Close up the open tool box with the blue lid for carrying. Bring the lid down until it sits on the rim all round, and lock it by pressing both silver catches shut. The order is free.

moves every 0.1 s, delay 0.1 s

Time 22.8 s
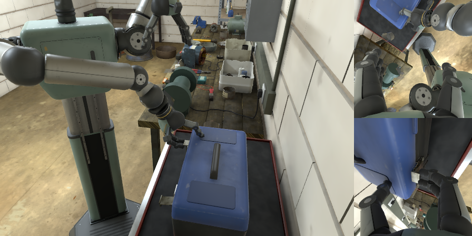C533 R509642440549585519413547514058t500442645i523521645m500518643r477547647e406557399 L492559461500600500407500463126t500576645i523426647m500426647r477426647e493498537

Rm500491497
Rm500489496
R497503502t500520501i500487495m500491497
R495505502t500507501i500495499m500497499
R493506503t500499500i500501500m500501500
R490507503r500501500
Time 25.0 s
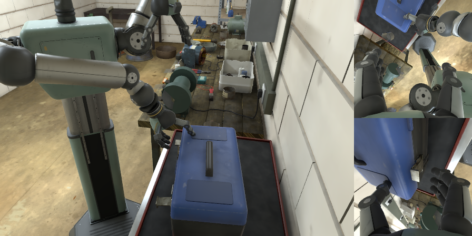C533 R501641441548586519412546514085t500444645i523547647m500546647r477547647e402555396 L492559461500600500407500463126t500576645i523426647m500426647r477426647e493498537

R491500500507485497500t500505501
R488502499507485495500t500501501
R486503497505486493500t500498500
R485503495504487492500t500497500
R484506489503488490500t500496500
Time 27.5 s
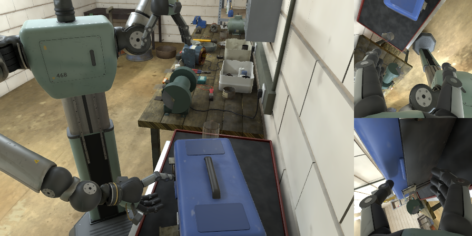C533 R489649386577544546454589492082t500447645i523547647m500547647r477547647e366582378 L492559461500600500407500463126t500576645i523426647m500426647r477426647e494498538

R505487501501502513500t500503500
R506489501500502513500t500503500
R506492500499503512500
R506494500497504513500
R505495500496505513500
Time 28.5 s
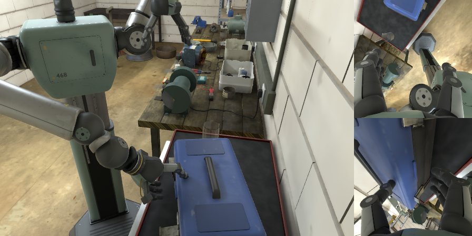C533 R495642386555578530419559498078t500451645i523547647m500547647r477547647e383561384 L492559461500600500407500463126t500576645i523426647m500426647r477426647e494498538

R505498501494508512500
R504499501495507510500
R503500500495506509500
R502501500496505508500
R500502500498504506500t500502501
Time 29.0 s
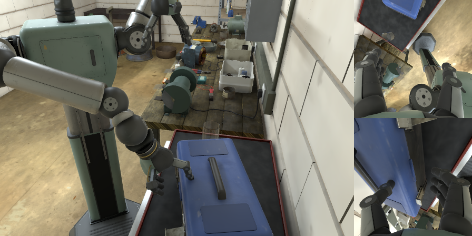C533 R498641386542590514409542504079t500450645i523547647m500547647r477547647e395553392 L492559461500600500407500463126t500576645i523426647m500426647r477426647e494498538

R499506500
R497513499499501502500t500503501
R497516499
R496515500t500506501
Rt500509501
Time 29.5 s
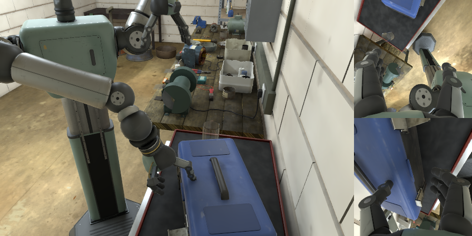C533 R499641386541591510409540506084t500445644i523547647m500547647r477547647e397553393 L491559462500600499407500463126t500576645i523426647m500426647r477426647e494498537

Rt500511501
Rt500513501
R496510503t500514501
R493507509t500515502
R489506518t500516502
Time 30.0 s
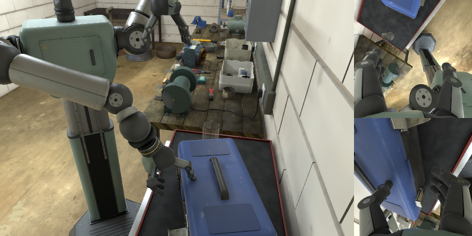C533 R499641386542590509409541506084t500445644i523547647m500547647r477547647e396553393 L491559461500600499407500463126t500576645i523426647m500426647r477426647e494498537

R484506528t500517502e497492501
R481507535t500518501e495492500
R479508538e495497498
R481508536t500518500e498499499
R485509528 L500500499
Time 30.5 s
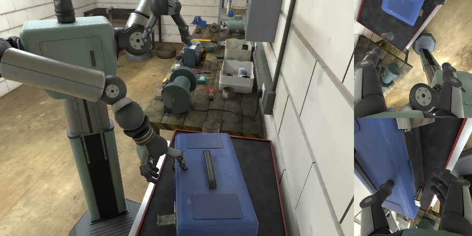C533 R492641399541591509409541507080t500449645i523547647m500547647r477547647e391548391 L491559461500600500407500463126t500576645i523426647m500426647r477426647e493498538

R490509519t500516500
R493510510
hold
hold
hold
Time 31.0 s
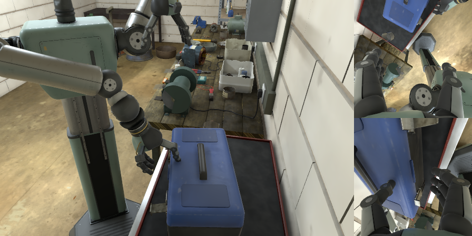C533 R489640406541591509409541507078t500451645i523547647m500547647r477547647e389547390 L492559461500600500407500463126t500576645i523426647m500426647r477426647e493498537

R497498504
R498488504502498504500
R497488504505494500500 L498499501
R493494504508491496500t500501500
R490500503508490494500t500491500
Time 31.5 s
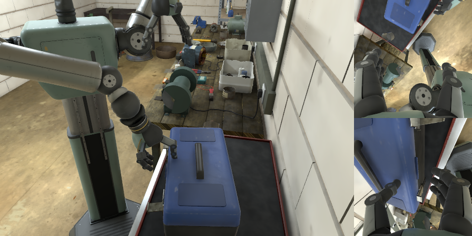C533 R488637407540590516408540504065t500464645i523547647m500547647r477547647e388546390 L492560461500600500407500463126t500576645i523426647m500426647r477426647e493498537

R490502502508490492500t500488500
R492503502508490492500
R493504501507491492500t500494500
R494504500506492491500
R494505500505493490500
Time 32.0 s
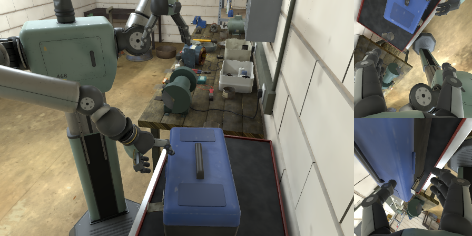C533 R485638408548580536415553495076t500453645i523547647m500547647r477547647e378554383 L492559461500600500407500463126t500576645i523426647m500426647r477426647e493498538

R493507498505493489500
R493510497505493489500
R493514496504494489500
R494517495503494488500
R495518495503495486500
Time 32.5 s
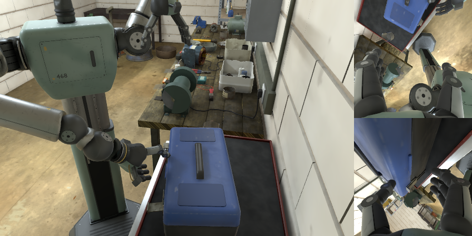C533 R482644407557566549429569490077t500452645i523547647m500547647r477547647e369565378 L491559461500600500407500463126t500576645i523426647m500426647r477426647e493498538

R495519494502496486500
R496525489501499485500
R498528483500501485500t500507500
R499530476500503485500t500512501
R500528472499505486500t500519502
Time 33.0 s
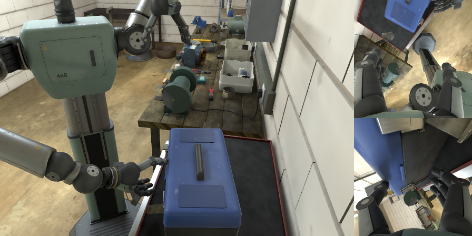C533 R482653402572544553455588488094t500435643i523547647m500547647r477547647e361582377 L491559462500600499407500463126t500576645i523426647m500426647r477426647e493498538

R499523470497506487500t500526502
R497517467495506489500t500533503
R495514469495505492500t500539503
R496511474496504496500t500543502
R499503481499503504500t500547500
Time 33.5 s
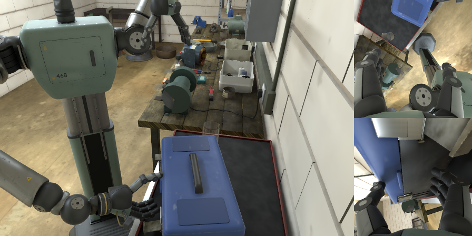C533 R483657386585526545480597483100t500429641i523547647m500547647r477547647e357597380 L491559461500600499407500463126t500576645i523426647m500426647r477426647e493498537

R501494488503501512500t500550499
R503485491504500518500t500549498
R504482492504501521500t500544496
R504485494503502519500
R504489497502503516500
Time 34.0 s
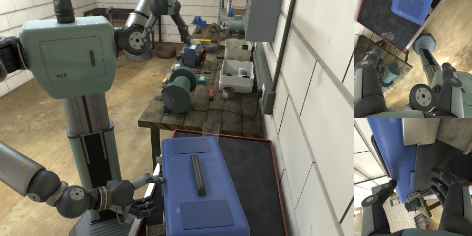C533 R484647381579540547462591486072t500458645i523547647m500547647r477547647e360586378 L491559461500600500407500463126t500576645i523426647m500426647r477426647e493498537

R505492499501503515500t500522496
R506494499501503514500t500516497
R506496499499503514500t500510498
R507497500497504515500t500505499
R508497501496505516500t500501500
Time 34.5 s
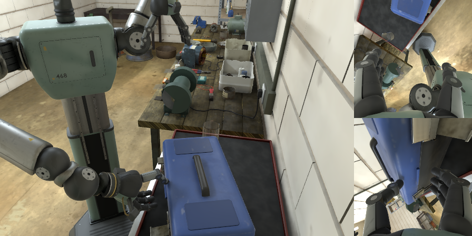C533 R487643381570556544442581488059t500470643i523547647m500547647r477547647e367574378 L491559461500600500407500463126t500576645i523426647m500426647r477426647e493498537

R508497502495506516500t500497501
R508497503493507516500t500494502
R508496504492508516500t500491502
R508495504492508516500t500490501e531472516
R507495503492508514500t500489501e532475518
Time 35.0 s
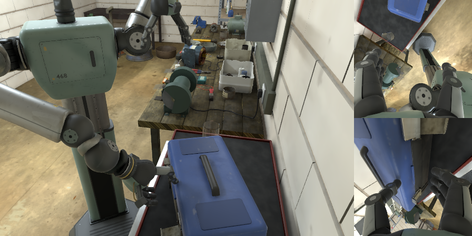C533 R491641381556578529421561488066t500463645i523547647m500547647r477547647e378561382 L491559461500600500407500463126t500576645i523426647m500426647r477426647e493498538

R506496502493507512500t500490500
R504497502494505510500t500490500
R503497501495504507500t500492499
R501499501497503505500t500493499
R498505501t500496499
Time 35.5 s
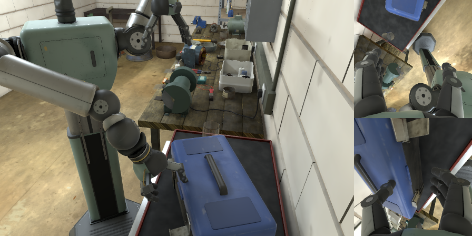C533 R494640381543589514411544491078t500451645i523547647m500547647r477547647e391551390 L492559461500600500407500463126t500576645i523426647m500426647r477426647e493498538

R497510501t500501500
R497509501
R497507501t500504501
Rt500506501
Rt500508501
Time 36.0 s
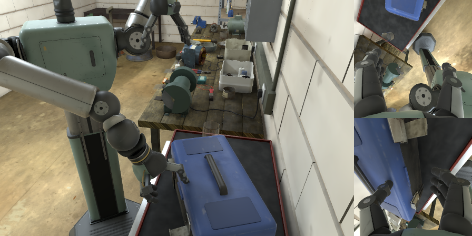C533 R494642381543589514411545491083t500446644i523547647m500547647r477547647e391552390 L491559461500600500407500463126t500576645i523426647m500426647r477426647e493498537

R498506502t500509501
R495508505
R491509510t500510502
R485509519t500512502
R481509524t500514502
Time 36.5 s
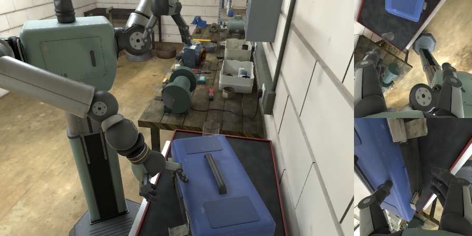C533 R493642383544589513411546492085t500444644i523547647m500547647r477547647e389552389 L492559461500600500407500463126t500576645i523426647m500426647r477426647e493498537

R481508524t500517502
R483508520t500518501
R488509513t500519501
Rt500520501
Rt500520500
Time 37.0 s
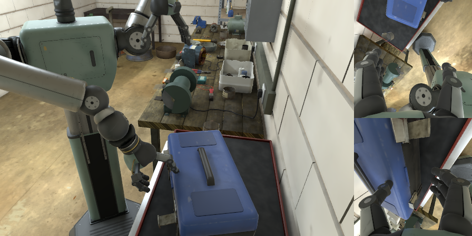C533 R486642391545588513412546492084t500445645i523547647m500547647r477547647e383550386 L491559461500600499407500463126t500576645i523426647m500426647r477426647e493498538

Rt500521500
R495508502t500521500
R496498503t500521500
R496490502500500504500t500522500
R495494501502500497500t500518499
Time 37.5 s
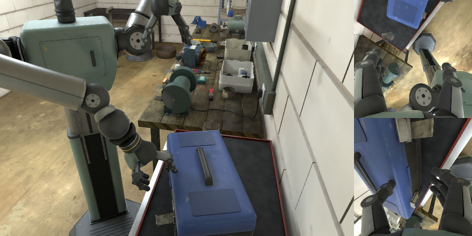C533 R487640392544589514411545492074t500455645i523547647m500547647r477547647e383549386 L492560461500600500407500463126t500576645i523426647m500426647r477426647e493498537

R493503499504500490500t500510499
R491508498505500486500t500499500
R490511498505501485500t500496500
R492513498504501486500t500495500
R494515498504501486500t500496500
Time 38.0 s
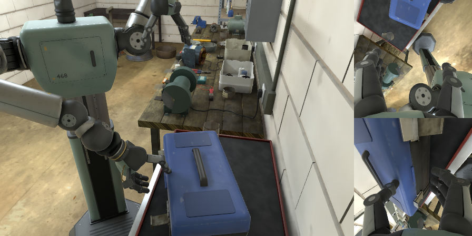C533 R484642391562576519423563496071t500458645i523547647m500547647r477547647e370556380 L491559461500600500407500463126t500576645i523426647m500426647r477426647e493498538

R496516498504501486500t500498500
R497518498503501486500
R498522497502501486500t500503500
R499526495500500487500
R501529493499499487500t500510501e496535502
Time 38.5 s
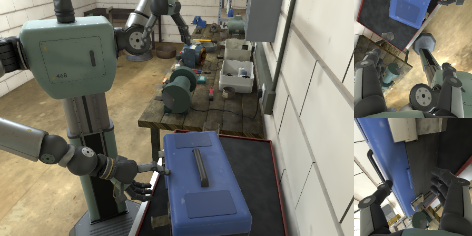C533 R484649390581555522444583500085t500444644i523547647m500547647r477547647e357574376 L491559461500600499407500463126t500576645i523426647m500426647r477426647e493498537

R504529492498499487500t500514501e499537505
R503528489498500489500t500519502e502536506
R502524488499500490500t500526502
R500520491t500532502
R498515496501501501500t500538502
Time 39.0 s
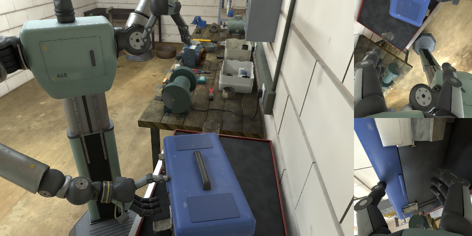C533 R487656386592531523470595495099t500430641i523547647m500547647r477547647e356593379 L491559461500600499407500463126t500576645i523426647m500426647r477426647e493498537

Rt500543502
Rt500546500
R496512498t500550499
R496504499t500552497
R497494499
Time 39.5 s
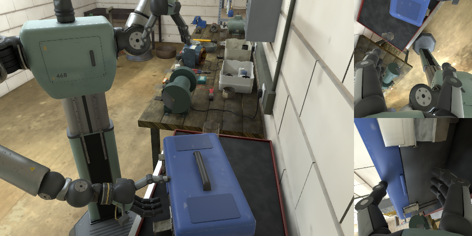C533 R487655385593529523471596495094t500435643i523547647m500547647r477547647e355594379 L491559461500600499407500463126t500576645i523426647m500426647r477426647e493498537

R498488500
R497487500501501505500
R492492499
R487497497t500524495
R480503495t500518496
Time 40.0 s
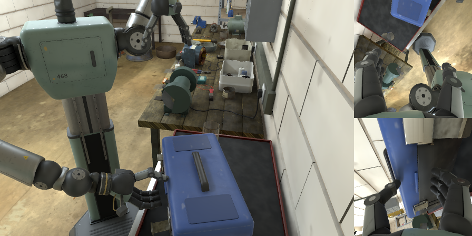C533 R487646385592532523468595496065t500464644i523547647m500547647r477547647e353587377 L492559461500600500407500463126t500576645i523426647m500426647r477426647e493498537

R476507494t500514497
R482508496t500510498
R491508498t500508499
Rt500506499
Rt500487502
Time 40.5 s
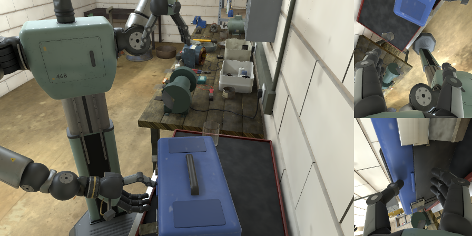C533 R479648383592533522467594497057t500472643i523547647m500547647r477547647e346586377 L491559461500600500407500463126t500576645i523426647m500426647r477426647e493498537

Rt500481502
Rt500482501
R499498502t500487500
R500498502t500490500
Rt500495500
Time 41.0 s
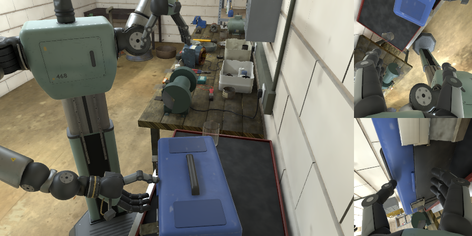C533 R480648383592533523467594497076t500453645i523547647m500547647r477547647e346586377 L491559461500600500407500463126t500576645i523426647m500426647r477426647e493498538

Rt500499500
hold
hold
R499489501t500501500
R498479501
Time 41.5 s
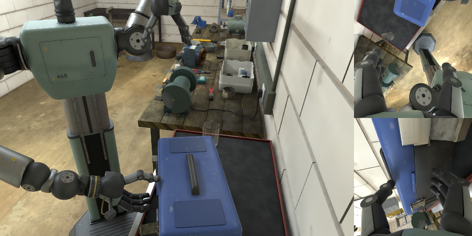C533 R480648383591534523466594497079t500450645i523547647m500547647r477547647e347586377 L492559461500600500407500463126t500576645i523426647m500426647r477426647e493498538

R497481501
R495488501
R488494500
R481500499500501499500
R480504497498506499500e481502502
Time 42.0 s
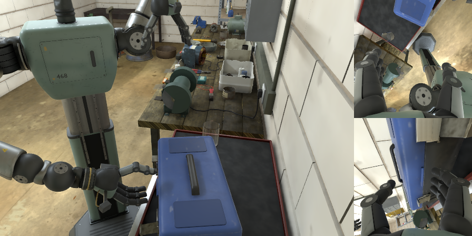C533 R475641383592533522467594497078t500451645i523547647m500547647r477547647e340581377 L492559461500600500407500463126t500576645i523426647m500426647r477426647e493498538

R482506497497510498500e481505503
R485510496497510497500e487510503
R487516495498507496500
R492526492500503494500
R495535488500501493500
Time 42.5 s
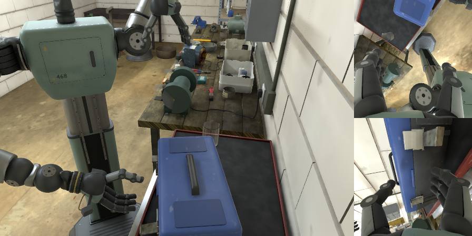C533 R468647380595529508471596498078t500451645i523547647m500547647r477547647e334585378 L491559461500600499407500463126t500576645i523426647m500426647r477426647e493498538

R499532484500500494500
R502521483500500495500
R502511490
hold
hold
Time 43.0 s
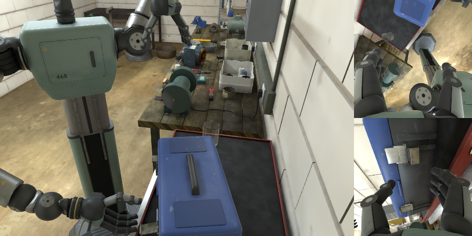C533 R469659372598521508479598498078t500451645i523547647m500547647r477547647e337599381 L492559461500600500407500463126t500576645i523426647m500426647r477426647e493498538

hold
hold
hold
R500500499
R500500499
hold
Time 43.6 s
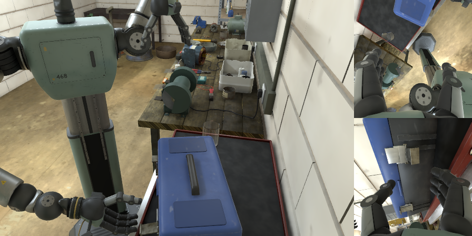C533 R469659372598521508479598498078t500451645i523547647m500547647r477547647e337599381 L491559461500600500407500463126t500576645i523426647m500426647r477426647e493498538

hold
R507498488500500498500
R514496475501501496500
R515494477
R512490486
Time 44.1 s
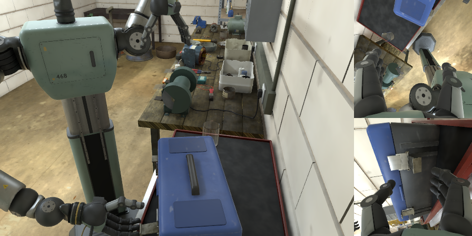C533 R472659367598518507482598499078t500451645i523547647m500547647r477547647e341601381 L491559461500600500407500463126t500576645i523426647m500426647r477426647e493498538

R508478494499500503500
R505467499499500508500e499464490
R505465500499500513500e502454489
R508471502499500516500e509453491
R509481502499500517500e515459494
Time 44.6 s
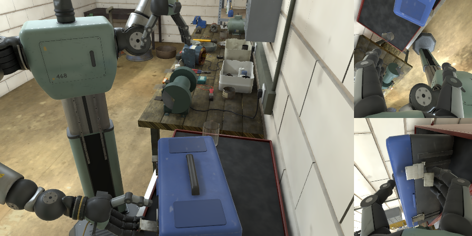C533 R477647362596528507472596498079t500451645i523548647m500548647r477547647e343588377 L491559461500600500407500463126t500576645i523426647m500426647r477426647e493498538

R508489501499500516500e518465497
R507493500499500515500
R506494501498500514500
R506495502498500514500m500499500
R506495502499500515500
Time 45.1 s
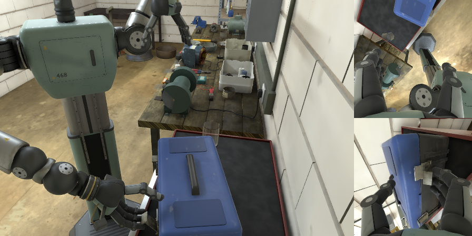C533 R482642363583555506445584496079t500451645i523548647m500548647r477547647e353570376 L492559461500600500407500463126t500576645i523426647m500426647r477426647e494498538

R507495502499500516500
R507495501499500516500
R508496501499500517500
R508496501498500518500
R508496502498500518500
